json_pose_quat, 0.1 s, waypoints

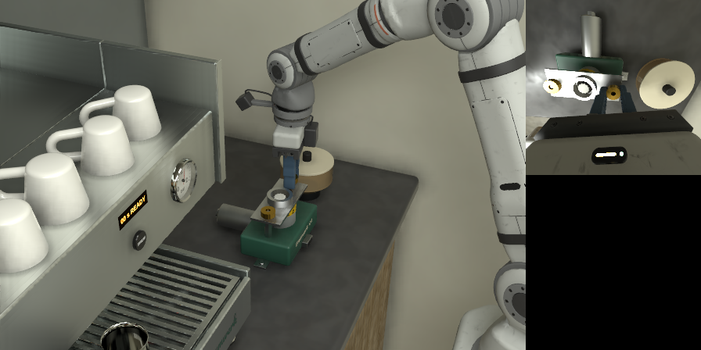R 515 -203 102, 0 0 -100, 16 -99 0, 23. Base. Camera 121 906 864, 32 -78 -54, -93 -37 0
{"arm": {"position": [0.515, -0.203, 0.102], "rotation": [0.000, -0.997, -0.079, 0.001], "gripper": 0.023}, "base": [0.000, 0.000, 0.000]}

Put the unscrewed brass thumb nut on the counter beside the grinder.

{"arm": {"position": [0.515, -0.204, 0.102], "rotation": [0.000, -0.973, -0.231, 0.001], "gripper": 0.015}, "base": [-0.001, 0.000, 0.001]}
